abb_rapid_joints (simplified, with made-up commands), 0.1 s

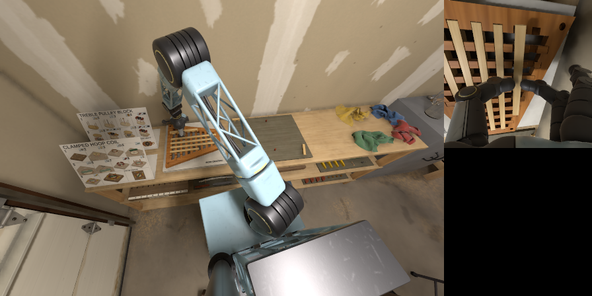R joints -25 49 -3 97 -5 26 35, 744 267 92, 15 -2 -99, 98 -13 15, 9, tips 0 -18 158, 30 106 171, 0 14 160, -30 105 171. Torso joints 652. Base. Head -16 57. Camera 7 185 930, 52 -15 -84, -27 -96 0
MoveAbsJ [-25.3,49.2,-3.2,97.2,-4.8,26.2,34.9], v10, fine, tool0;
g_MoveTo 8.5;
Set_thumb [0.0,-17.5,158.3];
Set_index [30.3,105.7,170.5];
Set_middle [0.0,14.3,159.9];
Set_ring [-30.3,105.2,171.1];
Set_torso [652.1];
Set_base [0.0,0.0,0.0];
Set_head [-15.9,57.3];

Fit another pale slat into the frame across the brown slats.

MoveAbsJ [-25.7,50.2,-3.4,97.0,-4.7,25.2,35.4], v100, fine, tool0;
g_MoveTo 0.0;
Set_thumb [0.0,-15.6,156.9];
Set_index [30.3,105.4,170.7];
Set_middle [0.0,10.6,157.9];
Set_ring [-30.3,106.1,170.9];
